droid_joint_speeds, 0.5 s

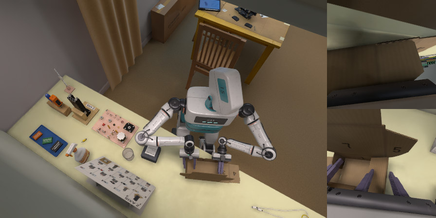R joints 80 42 -86 137 -123 88 97, 397 -100 803, 43 13 -89, -2 -99 -15, 57. L joints 72 34 -122 135 -12 -101 114, 440 126 755, 90 -2 -43, 2 100 -1, 2. Torso joints 232. Base. Camera 699 -278 2233, -46 -3 -89, -8 100 1

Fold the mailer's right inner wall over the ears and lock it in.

[0.11, -0.40, -0.73, 0.11, -0.81, 0.34, 0.34, 0.42, 0.00, 0.00, 0.00, 0.00, 0.00, 0.00, 0.00, 1.00, 0.001, 0.000, 0.000, 0.000]
